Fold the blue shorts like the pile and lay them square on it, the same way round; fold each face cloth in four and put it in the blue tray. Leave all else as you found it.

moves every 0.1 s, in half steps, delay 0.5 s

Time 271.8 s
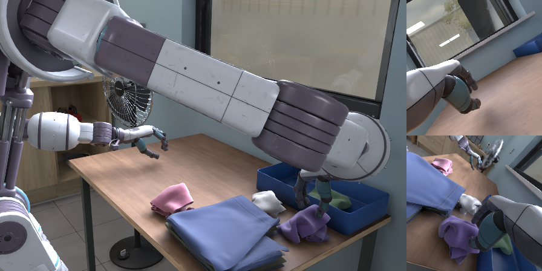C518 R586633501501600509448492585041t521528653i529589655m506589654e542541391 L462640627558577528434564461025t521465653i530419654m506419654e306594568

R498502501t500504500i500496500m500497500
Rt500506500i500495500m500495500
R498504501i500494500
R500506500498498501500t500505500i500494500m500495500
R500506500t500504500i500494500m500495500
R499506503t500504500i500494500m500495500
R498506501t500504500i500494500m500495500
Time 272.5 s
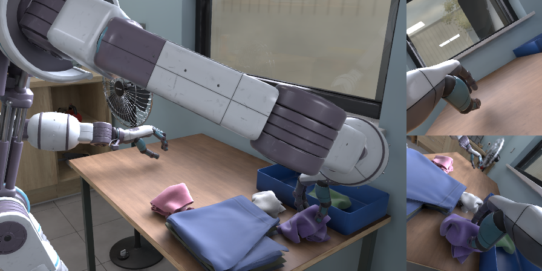C518 R586636501501600509448493585039t521528653i529588655m506588654e542542392 L462640627558577528434564461025t521465653i530419654m506419654e306594568

R500506500t500504500i500494500m500495500
R500504500t500504500i500494500m500495500
R500504500t500505500i500494500m500495500
Rt500505500i500493500m500495500
Rt500506500i500493500m500495500
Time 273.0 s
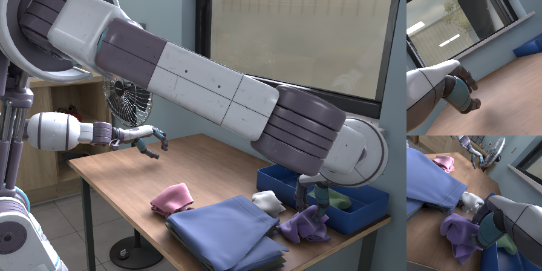C518 R586637501500600509447493585022t521536653i529578655m506580654e542543393 L462640627558577528434564461025t521465653i530419654m506419654e306594568

Rt500507499i500492499m500495500
Rt500506499i500492498m500494500
Rt500504499i500495499m500494500
Rm500493499
Rt500507498i500495498m500498498
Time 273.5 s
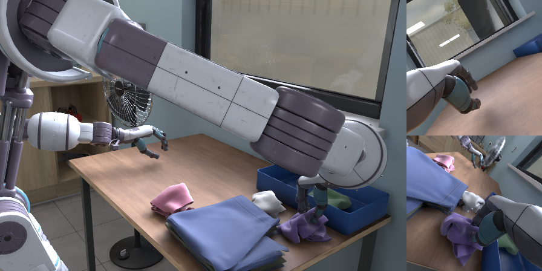C518 R586638501500600509447493585010t521541654i529570656m506572655e542544393 L462640627558577528434564461025t521465653i530419654m506419654e306594568

Rt501512497i500492497m500497498
Rt501514497i500492497
hold
hold
hold
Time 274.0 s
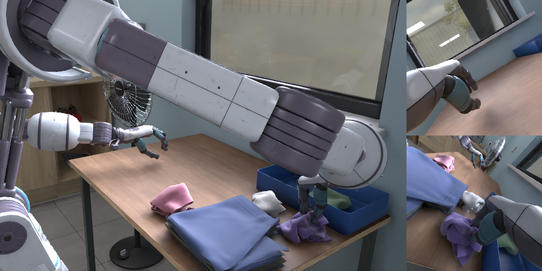C518 R586638501500600509447493585006t521540655i530566656m506566656e542544393 L462640627558577528434564461025t521465653i530419654m506419654e306594568

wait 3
R500484500 L500496500496500498500t500504500i500496500m500496500
R500468500e504478491 L498490501493500495500t500507500i500493500m500493500
R500448500 L498484501491500492500
R497438502 L498482501488500491500
R498426504 L497480499485502490500
R498420504 L498478501484502488500
